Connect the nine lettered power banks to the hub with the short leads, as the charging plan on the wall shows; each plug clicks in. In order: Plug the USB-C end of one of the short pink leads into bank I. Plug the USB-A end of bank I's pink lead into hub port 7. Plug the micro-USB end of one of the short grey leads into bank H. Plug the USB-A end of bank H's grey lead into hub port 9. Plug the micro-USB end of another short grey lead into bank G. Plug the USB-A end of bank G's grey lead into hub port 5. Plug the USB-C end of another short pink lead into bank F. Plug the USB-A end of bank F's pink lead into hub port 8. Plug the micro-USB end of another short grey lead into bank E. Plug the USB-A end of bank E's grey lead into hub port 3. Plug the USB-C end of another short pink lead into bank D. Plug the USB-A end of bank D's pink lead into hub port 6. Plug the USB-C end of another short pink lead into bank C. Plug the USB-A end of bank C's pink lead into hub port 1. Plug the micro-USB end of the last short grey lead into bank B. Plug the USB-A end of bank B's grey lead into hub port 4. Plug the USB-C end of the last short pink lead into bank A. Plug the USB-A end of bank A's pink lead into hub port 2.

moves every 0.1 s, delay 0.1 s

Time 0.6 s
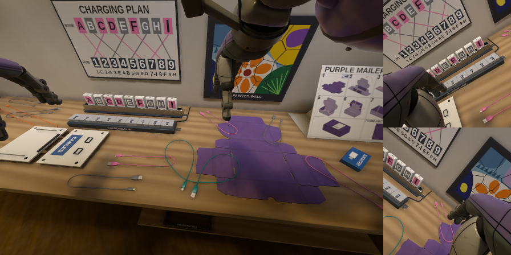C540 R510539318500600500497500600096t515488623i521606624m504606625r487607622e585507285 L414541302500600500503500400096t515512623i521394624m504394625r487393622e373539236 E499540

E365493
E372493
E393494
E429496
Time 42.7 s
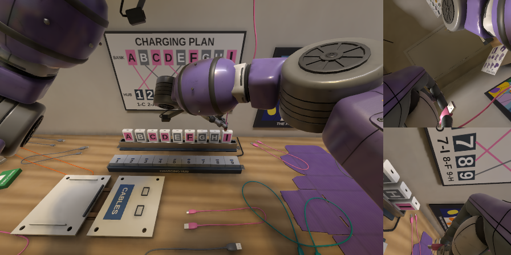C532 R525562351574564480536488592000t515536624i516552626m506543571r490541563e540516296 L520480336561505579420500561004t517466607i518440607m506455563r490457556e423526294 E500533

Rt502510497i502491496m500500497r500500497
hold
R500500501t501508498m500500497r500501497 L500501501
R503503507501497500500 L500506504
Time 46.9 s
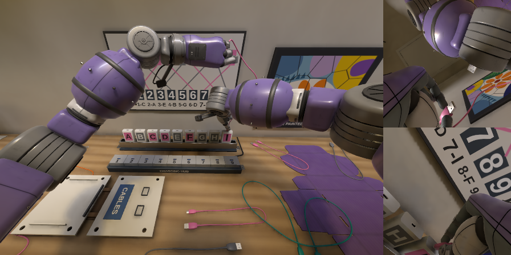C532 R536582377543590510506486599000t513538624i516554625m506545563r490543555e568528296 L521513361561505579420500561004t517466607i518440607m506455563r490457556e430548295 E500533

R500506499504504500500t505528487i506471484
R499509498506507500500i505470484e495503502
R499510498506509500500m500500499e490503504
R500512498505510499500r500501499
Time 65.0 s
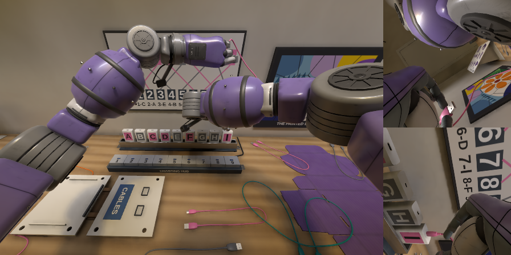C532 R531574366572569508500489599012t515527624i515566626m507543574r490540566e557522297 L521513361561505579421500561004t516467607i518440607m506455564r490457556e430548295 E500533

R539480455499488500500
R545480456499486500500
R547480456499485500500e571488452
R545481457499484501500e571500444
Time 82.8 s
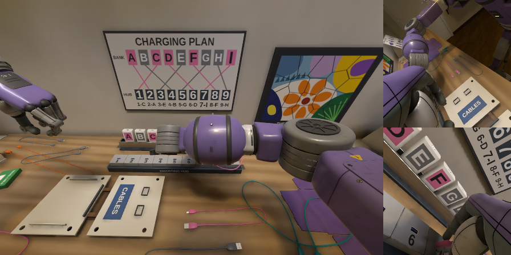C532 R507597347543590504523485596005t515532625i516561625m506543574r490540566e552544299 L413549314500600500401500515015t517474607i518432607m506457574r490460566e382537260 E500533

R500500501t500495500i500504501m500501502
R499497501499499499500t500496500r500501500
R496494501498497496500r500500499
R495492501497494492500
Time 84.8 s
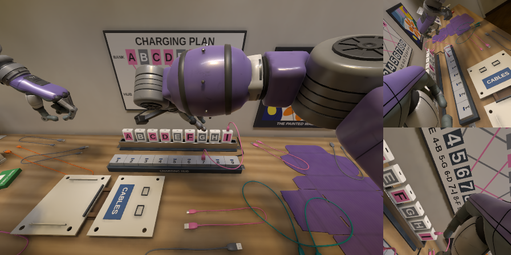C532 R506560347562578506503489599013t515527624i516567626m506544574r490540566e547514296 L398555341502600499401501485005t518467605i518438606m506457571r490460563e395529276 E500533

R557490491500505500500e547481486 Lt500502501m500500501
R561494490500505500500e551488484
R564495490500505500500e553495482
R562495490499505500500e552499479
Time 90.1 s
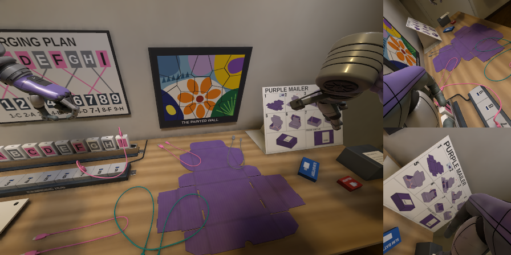C532 R593549332560580492526489596014t515527624i515567626m506544574r490540566e611515259 L396556344500600500402500481012t518472607i518434607m506457574r490460566e399527280 E500533

B506478493
B507474491
B508470490
B508468490
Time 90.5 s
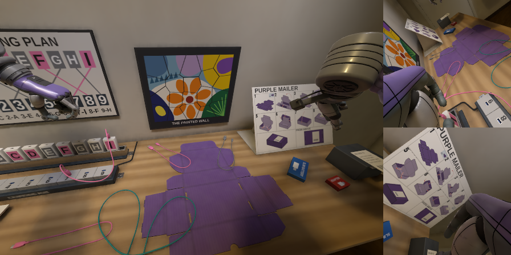C532 R593549332560580492526489596014t515527624i515567626m506544574r490540566e613515259 L396557344500600500402500481012t518472607i518434607m506457574r490460566e401527281 E500533

B509465489
B510463488
B510462487
B510461487
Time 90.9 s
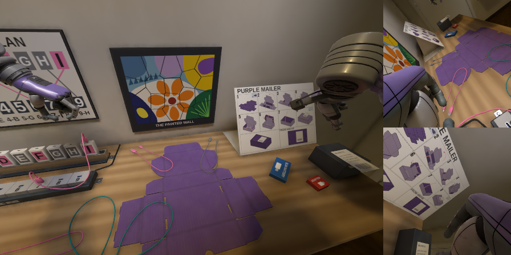C532 R593549332560580492526489596014t515527624i515567626m506544574r490540566e613515259 L396556344500600500402500481012t517472607i518434607m506457574r490460566e402527281 E500533

B510459486
B510459486
B510459486
B511460487
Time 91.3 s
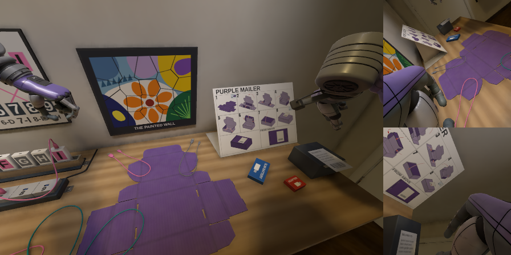C532 R593549332560580492526489596014t515527624i515567626m506544574r490540566e611515259 L396556344500600500402500481012t518472607i518434607m506457574r490460566e399527280 E500533

B510461487
B510464488
B509465488
B508467489
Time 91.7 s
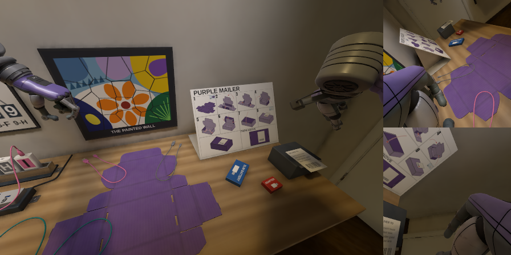C532 R593549332560580492526489596014t515527624i515567626m506544574r490540566e611515258 L396556344500600500402500481012t517472607i518434607m506457574r490460566e399527280 E500533

B508469490
B507473491
B506477492
B505481494
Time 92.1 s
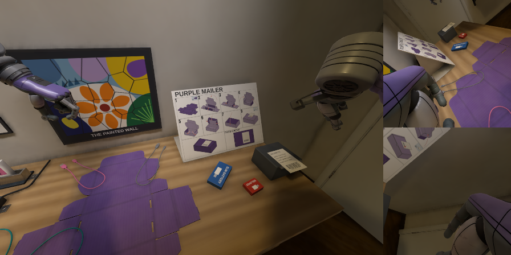C532 R593549332560580492526489596014t515527624i515567626m506544574r490540566e612515259 L396556344500600500402500481012t517472607i518434607m506457574r490460566e400527281 E500533

B504484495
B503488496
B502492497
hold
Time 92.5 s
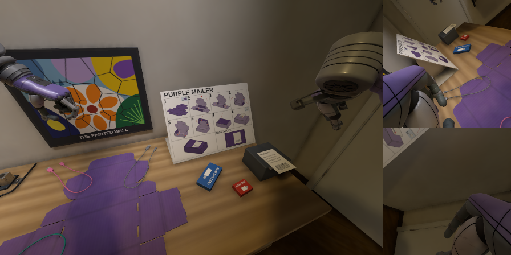C532 R593549332560580492526490596014t515527624i515567626m506544574r490540566e610515258 L395556344500600500402500481012t517472607i518434607m506457574r490460566e399527280 E500533

hold
hold
L507504505503501501500
L517510511507501501500
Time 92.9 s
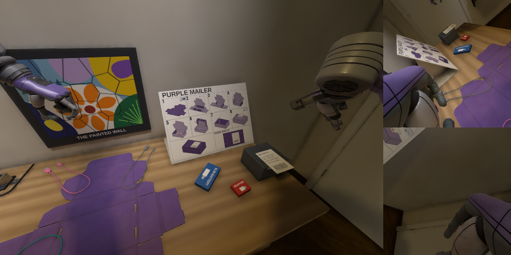C532 R593549332560580492526489596014t515527624i515567626m506544574r490540566e611515259 L396556344500600500402500481012t517472607i518434607m506457574r490460566e399527280 E500533

L528517519512502502500
L537522525517503502500
L543525528519504502500
L544526529520504502500
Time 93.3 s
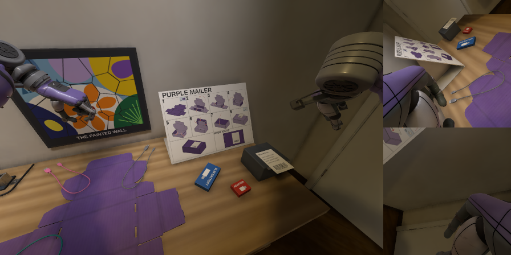C532 R593549332560580492526489596014t515527624i515567626m506544574r490540566e611515259 L404561350497599512401499483012t517472607i518434607m506457574r490460566e395536276 E500533

L544526530520504502500
L544527529520504501500e502522498
L544527530521504501500
L542527529521503501500
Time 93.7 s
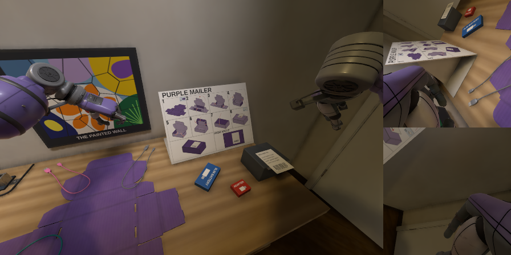C532 R593549332560580492526489596014t515527624i515567626m506544574r490540566e611515259 L423573365495591542401500489012t518472607i518434607m506457574r490460566e395546276 E500533

L539529527519503501500
L533530523515503501500
L521533515510502501500
L510535507506501500500
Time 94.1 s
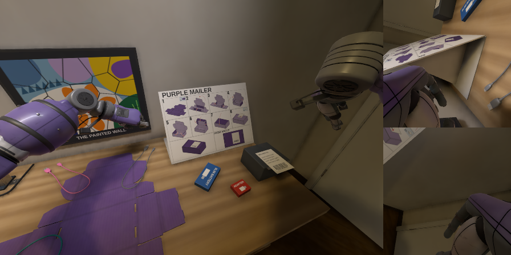C532 R593549332560580492526489596014t515527624i515567626m506544574r490540566e611515259 L439584377496578563400500493012t518472607i518434607m506457574r490460566e399555278 E500533

L503529502
L501520501
L500511500
L500504500
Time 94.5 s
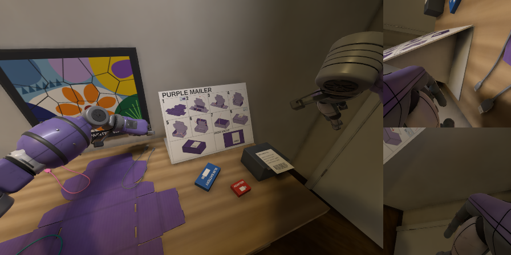C532 R593549332560580492526489596014t515527624i515567626m506544574r490540566e611515259 L442596379496574567400500494012t518472607i518434607m506457574r490460566e402561277 E500533

hold
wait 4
L501500500
hold
hold
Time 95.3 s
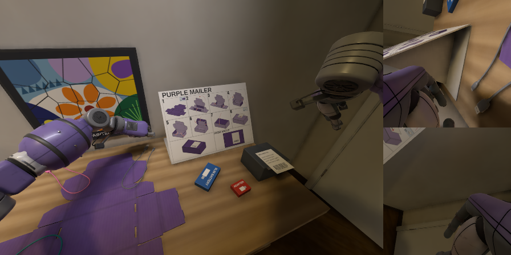C532 R593549332560580492526489596014t515527624i515567626m506544574r490540566e611515259 L442597379496574567400500494012t518472607i518434607m506457574r490460566e402562277 E500533

hold
L500505500
L500512500500501500500e501502500
L500521499500502500500
L500526499500502501500
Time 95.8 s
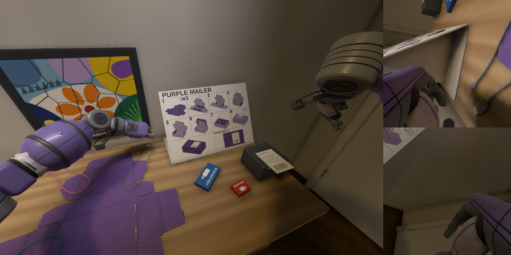C532 R593549332560580492526489596014t515527624i515567626m506544574r490540566e611515259 L442599379497574567400500495012t518472607i518434607m506457574r490460566e402563277 E500533

L500528499500502501500
L500522500
L501515499
L500508500
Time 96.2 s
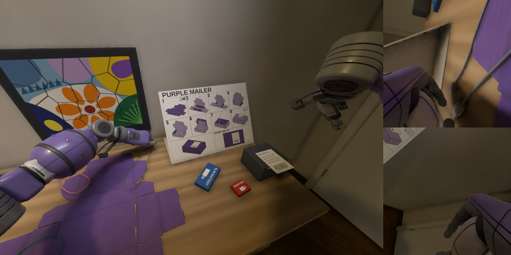C532 R593549332560580492526489596014t515527624i515567626m506544574r490540566e611515259 L442609378498574567400499498012t518472607i518434607m506457574r490460566e404567277 E500533

L500505500
hold
L500500500
hold
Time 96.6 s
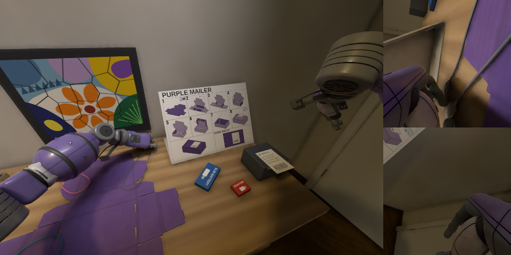C532 R593549332560580492526489596014t515527624i515567626m506544574r490540566e611515259 L442611378498574567400499497012t518472607i518434607m506457574r490460566e405568277 E500533

Lt500497500i500502501
L500502500t500498499i500501500r500500499
L500505500500499499500t500495498i500504498m500500498r500500497
Lt500496500i500504500m500499500r501500500
Li500504501r500500501
Li500504501m500500501
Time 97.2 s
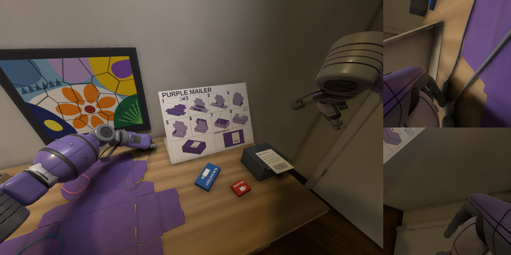C532 R593549332560580492526489596014t515527624i515567626m506544574r490540566e611515259 L442612378498574567400500497007t517469605i518436607m506457573r490460565e405568277 E500533

Lt500502500i500501500
Lt501498498i501504498m500500498r500500498
Lt501494496i501507496m500500497r500500497
Lt501492496m500500497
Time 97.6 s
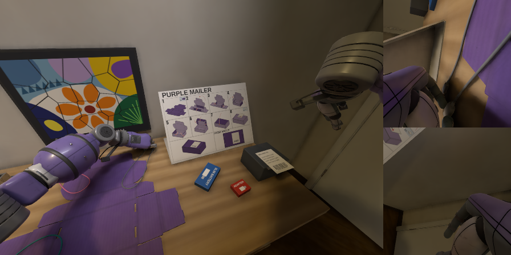C532 R593549332560580492526489596014t515527624i515567626m506544574r490540566e611515259 L442612378498574567400501497006t517468606i518439608m506457574r490460566e405568277 E500533

Lt501492497i502508497m500500497r500500497
Lm500500497r500500497
Lm500500497
L499498499t501492497i501509496m500500497r500500497
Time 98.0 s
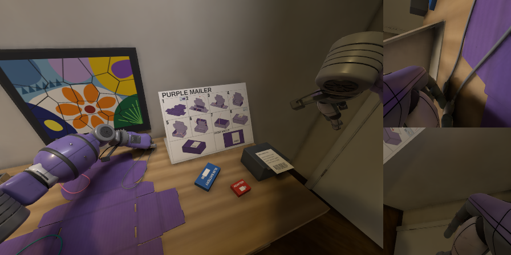C532 R593549332560580492526489596014t515527624i515567626m506544574r490540566e611515259 L442612379498574567400501496003t518466605i519440607m507456569r490460562e405568277 E500533

L499493499m500500497
L498490498500499500500t500494498i500508496m500500497r500499497
L497490495500497500500t500497499i501505497m500500497r500499497
L492491489500494500500t500498499i501504498m500499498
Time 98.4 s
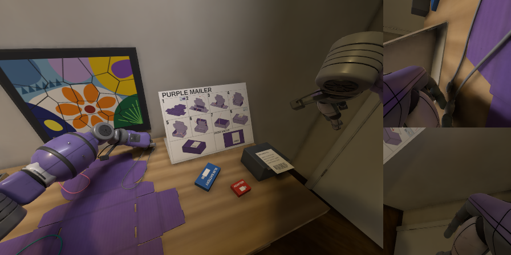C532 R593549332560580492526489596014t515527624i515567626m506544574r490540566e611515258 L442610378498574567400500496003t518466605i518440608m507456566r490460559e404567276 E500533

L487491483500490500500r500499499
L482493475499486500500r500498499e468488474
L479497470499483500500t500497499i501505498
L478499468500482500500t500496498i501506497m500500499
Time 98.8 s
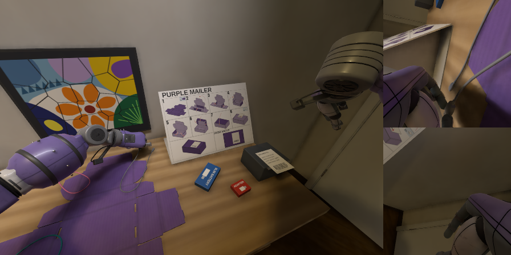C532 R593549332560580492526489596014t515527624i515567626m506544574r490540566e611515258 L437606371488574566402500482004t518466606i518440608m507455564r490458556e394565268 E500533

L477500466500481499500t500494498
L478500468500482499500i501507496
L480501472500483500500t501492497i502508496
L486504480500487500500i502509495
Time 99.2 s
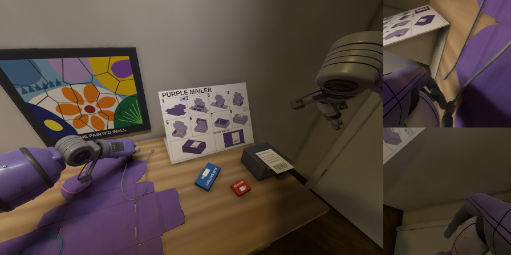C532 R593549332560580492526489596014t515527624i515567626m506544574r490540566e611515259 L427606357472574561409500458004t517466606i518440608m507455563r490457556e383561255 E500533

L490507486500491500500
L493509492500495500500i501508496
L495510494499496500500t500496499i500506498m500499500
L497509495499497500500t500497499i500505498
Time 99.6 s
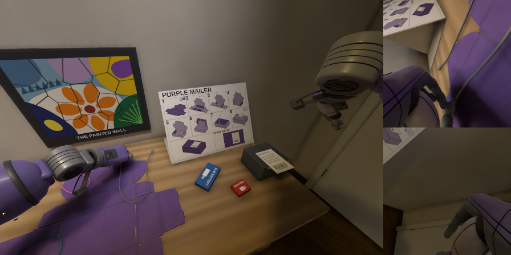C532 R593549332560580492526489596014t515527624i515567626m506544574r490540566e611515259 L422608351464574556416500446003t518466606i519440608m507455563r490457556e381561249 E500533

L498506497500498500500t500498499i500504498
Lt500499499i501501499m500501500
Lt500500499i501499500m500501500
Lt500501500i501499500
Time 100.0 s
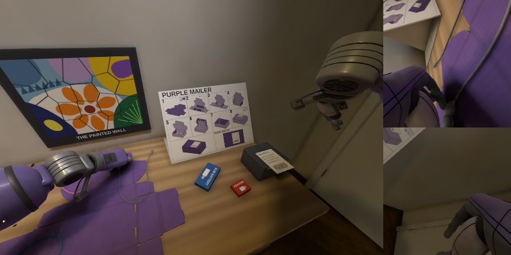C532 R593549332560580492526489596014t515527624i515567626m506544574r490540566e611515259 L421611349462574555418500443004t518467606i518440608m507455563r490457556e381562248 E500533

Lt500502500i500498500
L500501500t500503500i500498499
Lt500505501i499496499
Lt500503500i500496500
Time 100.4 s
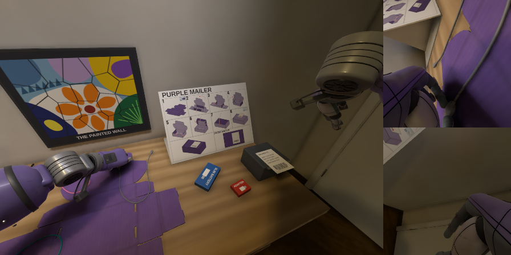C532 R593549332560580492526489596014t515527624i515567626m506544574r490540566e611515259 L421611349462574555418500443007t517468606i519438608m507455563r490457556e381562248 E500533

hold
Li500499500m500500502r500501502
L500499500i499499500
L500496500
L500492500m500501503r500501502
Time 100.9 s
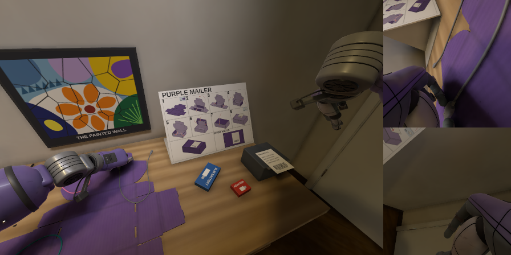C532 R593549332560580492526489596014t515527624i515567626m506544574r490540566e611515259 L421611349462574555418500443012t518472606i518434608m507456564r490458557e381562248 E500533

L499487501497500498500m500501505r500501505
L498485503493500495500m500500506r500501505
L496485505487500491500t500501500m500500506r500501505
L495487507481499487500m500500505r500501504
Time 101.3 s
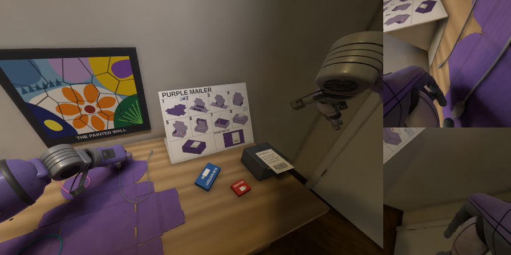C532 R593549332560580492526489596014t515527624i515567626m506544574r490540566e611515259 L420607350464578552418500443012t518472606i518434608m507456569r490459562e380560249 E500533

L494487509478500485500
L495488509477500484500
L495489508477500484500
L496489508478500485500
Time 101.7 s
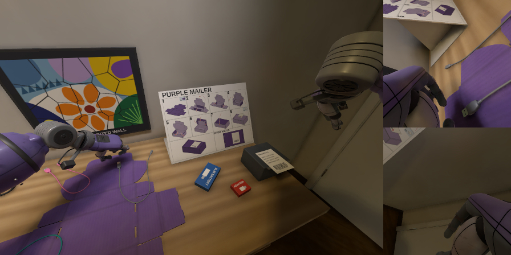C532 R593549332560580492526489596014t515527624i515567626m506544574r490540566e611515259 L419602352481595527418500443013t518472606i518434608m507457574r490460566e383557258 E500533

L497491507483500487500
L498494505488500491500
L498498502493500496500
hold
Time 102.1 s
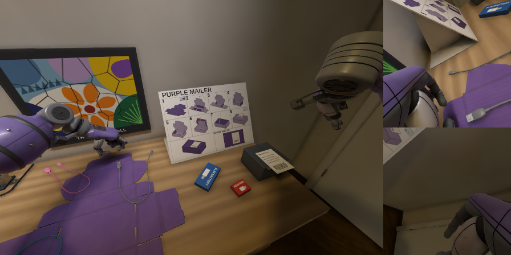C532 R593549332560580492526489596014t515527624i515567626m506544574r490540566e611515258 L418599353500600502418501443013t518472606i518434608m507457574r490460566e391556269 E500533

hold
hold
L502504497500501500500
L504510494500503500500
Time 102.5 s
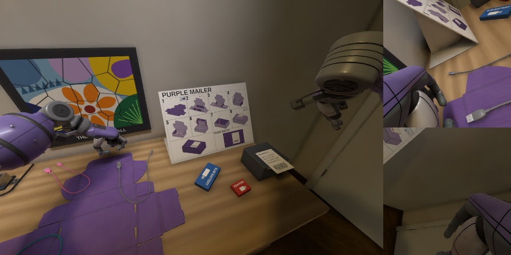C532 R593549332560580492526489596014t515527624i515567626m506544574r490540566e611515259 L418599354500600500418500443013t518472606i518434608m507457574r490460566e392556270 E500533

L507518490501506500500
L508523488501508500500
L508523489500507500500
L505520493500504501500
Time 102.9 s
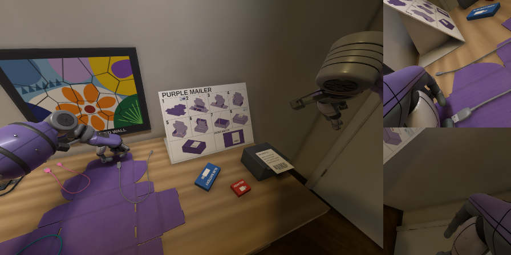C532 R593549332560580492526489596014t515527624i515567626m506544574r490540566e611515259 L421606349500600501413500451013t518472606i518434608m507457574r490460566e391559268 E500533

L503514497
L501509499500501500500
L500504500
hold
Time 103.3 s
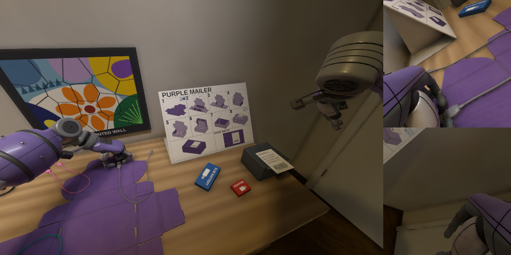C532 R593549332560580492526489596014t515527624i515567626m506544574r490540566e611515259 L422612348500600501412500453013t518472606i518434608m507457574r490460566e391562267 E500533

hold
L500505500500501500500t500498500i500503500
L501508501i500501500
L501507500499501500500t500495499i500504499m500500498r500500499
Lt500496501i500503501m499500500r500500501
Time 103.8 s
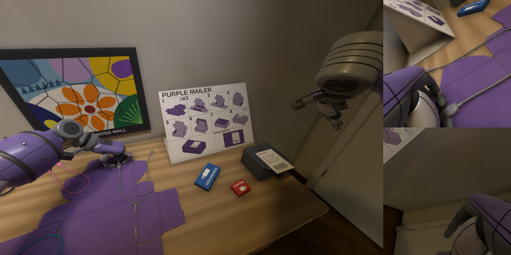C532 R593549332560580492526489596014t515527624i515567626m506544574r490540566e611515259 L422613348500600501411500454010t518471606i518436607m507457574r490460566e392562267 E500533

Li500504501m500500501
Lt500498501r500500501
Lt500498500i500504501
L499505500t500497500i500504501
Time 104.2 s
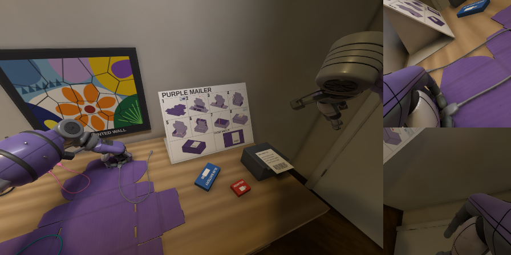C532 R593549332560580492526489596014t515527624i515567626m506544574r490540566e611515259 L422613349500600500411500454006t518468606i518438607m506457574r490460566e392562268 E500533

Lt500500499i500501499
Lt501497498i501504498m500500497r500500498
Lt501493496i501507496r500500497
Lm500500497
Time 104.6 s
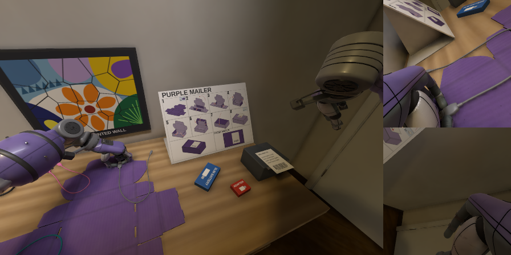C532 R593549332560580492526489596014t515527624i515567626m506544574r490540566e611515259 L422613349500600500411500454004t518467606i518439606m507457574r490460566e393563268 E500533

Lt500492497i501508497m500500497r500500497
Lm500500497r500500497
Lm500500497
Lt501493497m500500497r500500497
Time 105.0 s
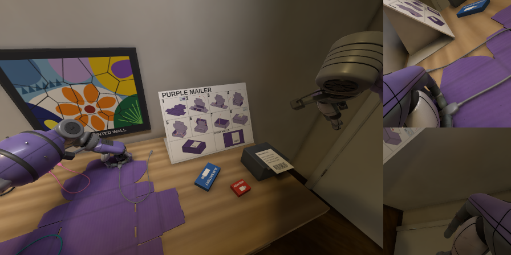C532 R593549332560580492526489596014t515527624i515567626m506544574r490540566e611515259 L422613349500600500411500454003t518466605i518439606m507456570r490460562e393563268 E500533

hold
L499501499m500500497r500499497
L499496499e497494499
L499486500i502509497m500500497r500499498
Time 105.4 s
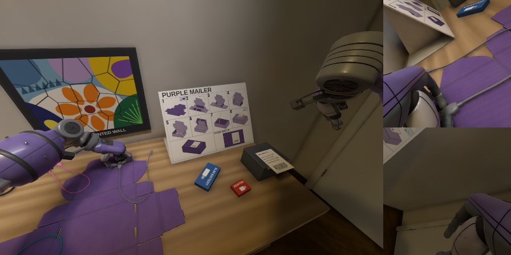C532 R593549332560580492526489596014t515527624i515567626m506544574r490540566e611515259 L422613348500600500411500454003t518466606i518440607m507456566r490459558e393562268 E500533

L500472500
L501457500500499499500t501492496m500499498r500499498
L503444500498496498500
L509440500495492496500
